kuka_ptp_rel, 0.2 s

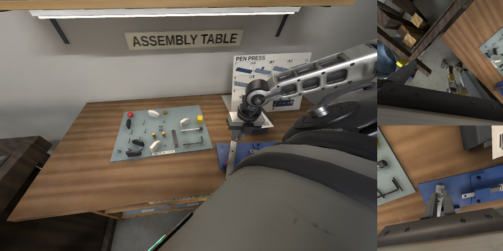R joints 31 110 -63 136 -100 56 71, 223 -391 933, 0 0 -100, -61 -79 0, 14. L joints -26 134 36 81 128 -97 17, 437 362 1250, 0 0 -100, 0 -100 0, 110. Torso joints 474. Base. Head -38 48. Camera 102 -49 1345, 53 -41 -74, -62 -79 0

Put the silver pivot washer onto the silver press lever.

R: PTP_REL {A1 -0.13, A2 -0.24, A3 -0.16, A4 -0.18, A5 -0.30, A6 -0.13, A7 0.09}
R: GRIP(11.3)
L: PTP_REL {A1 -0.05, A2 0.04, A3 0.01, A4 -0.05, A5 0.01, A6 0.01, A7 -0.01}
